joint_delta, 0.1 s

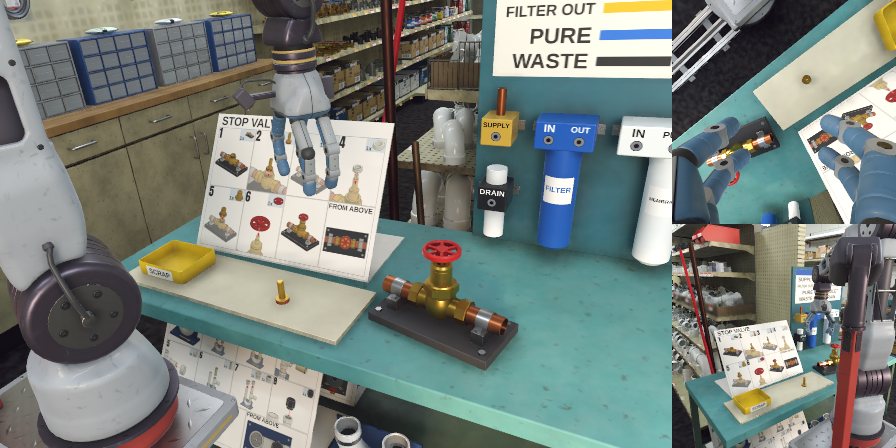R joints 24 -8 122 1 66 -79, 622 -139 260, 1 1 -100, 58 82 1, 79, tips 18 -51 147, 18 44 147, -18 44 147, -18 -44 147. Torso joints 322. Camera 21 -535 514, 78 46 -43, 47 -88 -7

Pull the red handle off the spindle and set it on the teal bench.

R541534478495489556490t500509500i500496500m500496500r500504500
